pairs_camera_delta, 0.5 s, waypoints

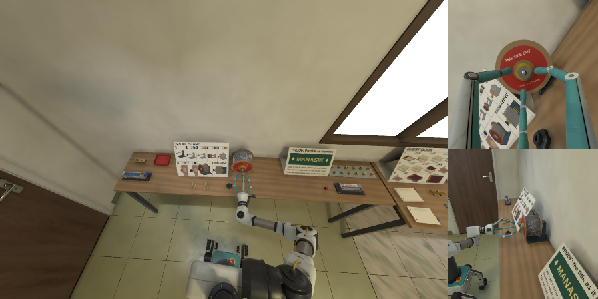R 139 192 1123, 8 -79 60, 1 60 80, 58, tips 0 -35 199, 31 18 199, -31 18 200. Base. Camera 1905, 0 -61 -79

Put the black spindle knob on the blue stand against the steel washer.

position x=-101 y=+99 z=-11 rotation rx=-19.0 ry=-1.6 rz=+0.1 grip=+5 thumb thumb_x=+0 thumb_y=-3 thumb_z=+0 index index_x=+3 index_y=+1 index_z=+0 middle middle_x=-2 middle_y=+2 middle_z=+0 | base forward=+0 left=+0 turn_left=+0.0
